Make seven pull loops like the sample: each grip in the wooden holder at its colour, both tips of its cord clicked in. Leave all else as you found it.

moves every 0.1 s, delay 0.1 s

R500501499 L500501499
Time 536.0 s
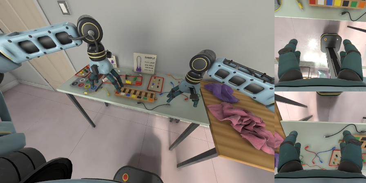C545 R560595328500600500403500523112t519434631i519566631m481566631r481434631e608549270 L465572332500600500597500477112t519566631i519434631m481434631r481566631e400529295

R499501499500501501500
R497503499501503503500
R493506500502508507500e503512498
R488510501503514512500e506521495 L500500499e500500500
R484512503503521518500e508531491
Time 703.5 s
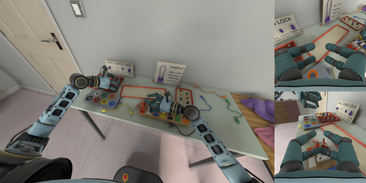C545 R514603335418524551553500585017t518483631i519517631m481505609r481493609e589610239 L470591363570547553561500421021t519518609i519482609m481481609r481519609e395597274

R499506500
R498506500
R498506500
R499506500
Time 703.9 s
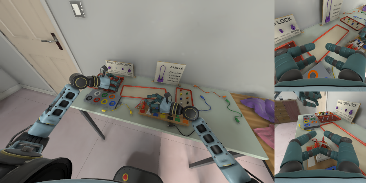C545 R514605335418524551553500585017t518483631i519517631m481505609r481493609e589610238 L470591363570547553561500421021t519518609i519482609m481481609r481519609e395597274

R500505499
R500505499
hold
hold
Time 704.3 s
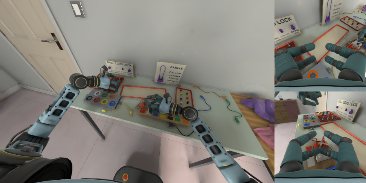C545 R514607335418524551553500585017t518483631i519517631m481505609r481493609e588611238 L470591363570547553561500421021t519518609i519482609m481481609r481519609e395597274

R500503499
hold
hold
R499502498
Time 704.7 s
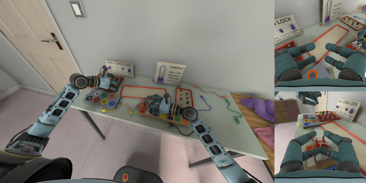C545 R514607335418524551553500585017t518483631i519517631m481505609r481493609e588611238 L470592363570547553561500421021t519518609i519482609m481481609r481519609e395597274

R497502498
R497505498
R498509499
R500511499
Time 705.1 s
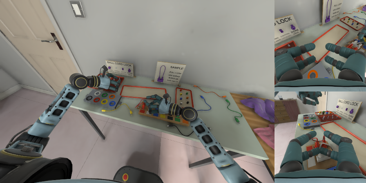C545 R513607335418524551553500585017t518483631i519517631m481505609r481493609e588611238 L470591363570547553561500421021t519518609i519482609m481481609r481519609e395597274

R501512499
R501512499
R500511500500500500500
hold
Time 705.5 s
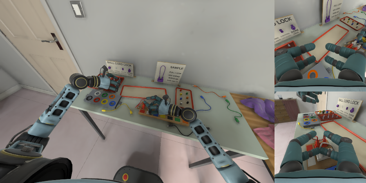C545 R515610335417524551552500585017t518483631i519517631m481505609r481493608e590612238 L471592362570547554562500421021t519518609i519482609m481481609r481519609e397598272

Rm500491493
hold
hold
R499506500t500487493i500514490m500501501r500499501 L509502497501503498500
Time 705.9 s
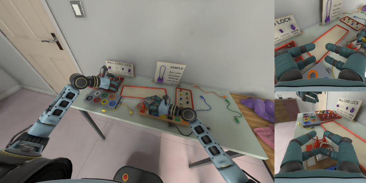C545 R515610335417525551552500585017t518483631i519517631m481505608r481493608e590612238 L471592362570547554562500421021t519518609i519482609m481481609r481519609e397598272

R499503500t500488482i500512482 L520502492503506495500
R499501500t500491483 L535503486505510491500
R499500500t500499487i500502487r500499501 L546504482507513488500
R499499500t500505493i500497492 L553503478508514485500
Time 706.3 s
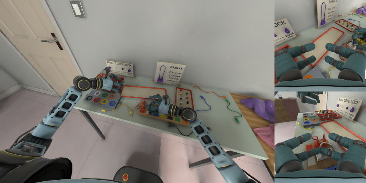C545 R515610335417525551552500585039t519472615i519527616m481506609r481492608e590612238 L478593359576541551556499417021t519518609i519482609m481481609r481519609e399600272

Rt500507496i500494495 L553503477509514484500
R500499499t500509498i500492497 L546502479508512486500
R500499499t500506499i500491499 L536502484507509488500
R500499499t500506499i500494499 L522502490
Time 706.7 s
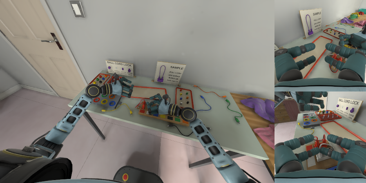C545 R513608335418524551553500585024t519481609i519521610m481507610r481491609e588611238 L494592353589523540542499409021t519518609i519482609m481481609r481519609e405607271

R500499499t500502500 L511501494503503496500
R498497494t500503500i500497500m500509499r500494500
R497494489m500511498r500493499
R495491481t500501500 L500501499500500500500
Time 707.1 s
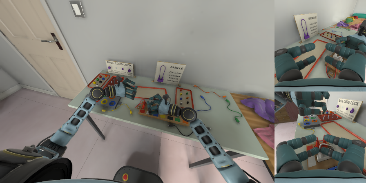C545 R513608334418524551553500585015t519485609i519516609m481510610r481488610e588611237 L498592351591517538538500408021t519518609i519482609m481481609r481519609e409609270

R494487476499500500500m500503500r500498500
R501482478495501498500m500499500
R510478486490503495500r500501500
R523481499485505492500
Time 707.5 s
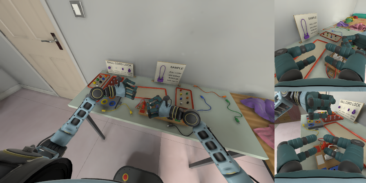C545 R512603328419526552554502584013t519485609i519515609m481516609r481485609e590611234 L498592351591517538538500408021t519518609i519482609m481481609r481519609e409609270

R532486511483507491500
R539493518481509490500
R541497521481510490500
R543499521481510490500
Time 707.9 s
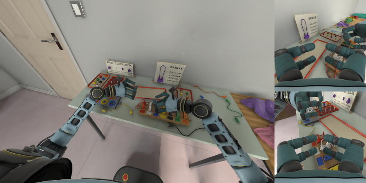C545 R523599331426544551561512578013t519485609i519515609m481515609r481485609e596605239 L498592351591517538538500408021t519518609i519482609m481481609r481519609e409609270

R543500521482511490500
R544500521483512489500
R544501521484513489500
R544501521484514488500
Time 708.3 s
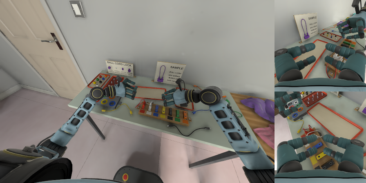C545 R535599337437560548570519568013t519485609i519515609m481515609r481485609e599599247 L498592351591517538538500408021t519518609i519482609m481481609r481519609e409609270

R545501521484514488500
R545501521485515488500
R545501520486515488500
R545501520487516488500
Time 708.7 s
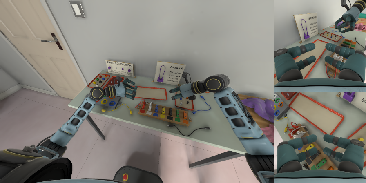C545 R553600345455578544584521550013t519485609i519515609m481515609r481485609e601591255 L498592351591517538538500408021t519518609i519482609m481481609r481519609e409609270

R545500520488516488500
R545500520489517487500
R546500520489517487500
R546501519490518486500
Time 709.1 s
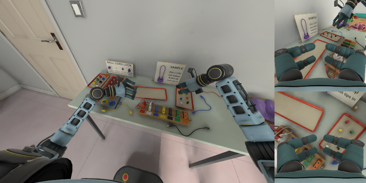C545 R568600351473588538594515531013t519485609i519515609m481515609r481485609e601584262 L498592351591517538538500408021t519518609i519482609m481481609r481519609e408609270

R545501519491517487500
R538500516493515488500
R530500512495512490500
R518500507
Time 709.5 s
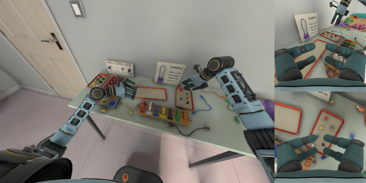C545 R583600357492594532599504512013t519485609i519515609m481515609r481485609e598577268 L498592351591517538538500408021t519518609i519482609m481481609r481519609e408609270

hold
hold
hold
hold
R500501499
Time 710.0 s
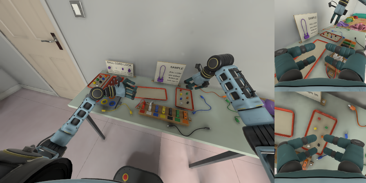C545 R586600359497595531600500508013t519485609i519515609m481515609r481485609e597574270 L498592351591517538538500408021t519518609i519482609m481481609r481519609e408609270

B501499500
B503491500
B507478500
B511463500
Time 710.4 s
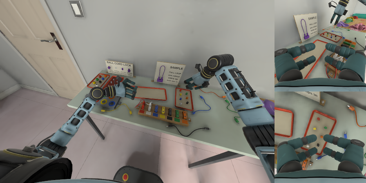C545 R588600359498595531600500508013t519485609i519515609m481515609r481485609e598574270 L499592351591517538538500408021t519518609i519482609m481481609r481519609e409609270

L504500499 B514452500
B516447500
B515450500
B512459500
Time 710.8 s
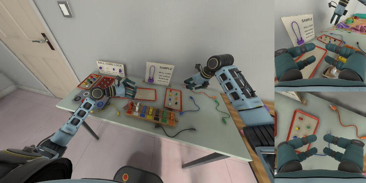C545 R590603356497595531600500508013t519485609i519515609m481515609r481485609e598577267 L501595347591517538539500408021t519518609i519482609m481481609r481519609e409612266

B508473500
hold
hold
hold
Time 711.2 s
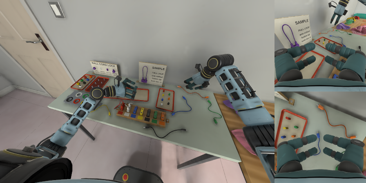C546 R585597361497595531600501508013t519485609i519515609m481515609r481485609e596571273 L496589353591518538539500408021t519518609i519482609m481481609r481519609e407606272

hold
hold
hold
hold
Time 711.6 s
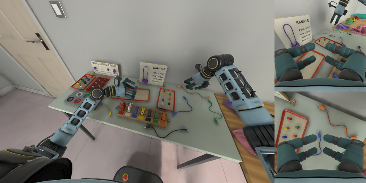C546 R588602360497595531600500509013t519485609i519515609m481515609r481485609e600576272 L500594351591517539539500408021t519518609i519482609m481481609r481519609e411611270

R499502499
R500509499
R500519499
R499532499
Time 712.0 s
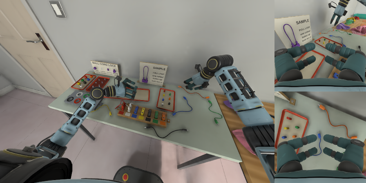C545 R588603360497595531600500509013t519485609i519515609m481515609r481485609e600576272 L500594351591517539539500408021t519518609i519482609m481481609r481519609e411611270

R499541499
R498541499
R499535499
R499522499
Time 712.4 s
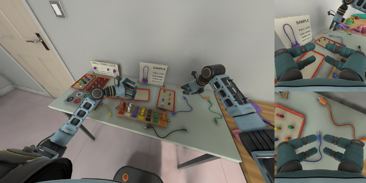C546 R588615360497595531600500509013t519485609i519515609m481515609r481485609e600581270 L500594351591517539539500408021t519518609i519482609m481481609r481519609e411611270

hold
hold
hold
hold
R500509499
